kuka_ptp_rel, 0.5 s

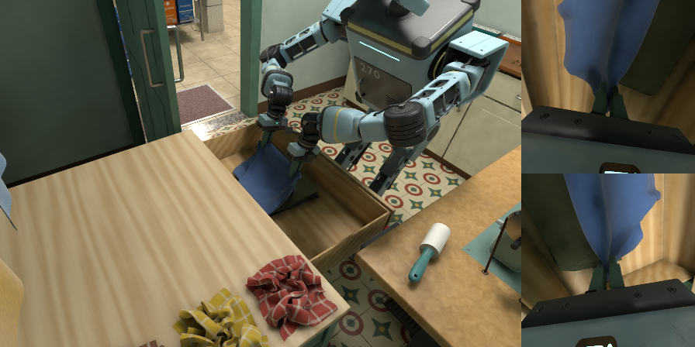R joints 72 39 -67 111 40 -88 -23, 483 -175 148, 28 -1 -96, 96 -5 28, 7. L joints 112 13 -116 96 62 -63 2, 498 24 150, 28 -2 -96, -96 5 -29, 7. Torso joints 389. Base. Camera 1137 684 974, -44 -59 -68, -82 56 4

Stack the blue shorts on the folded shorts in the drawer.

R: PTP_REL {A1 -3.30, A2 0.49, A3 -1.10, A4 0.58, A5 0.42, A6 0.76, A7 0.96}
R: GRIP(4.7)
L: PTP_REL {A1 -2.96, A2 -0.12, A3 -1.16, A4 0.58, A5 0.37, A6 0.63, A7 0.79}
L: GRIP(4.1)
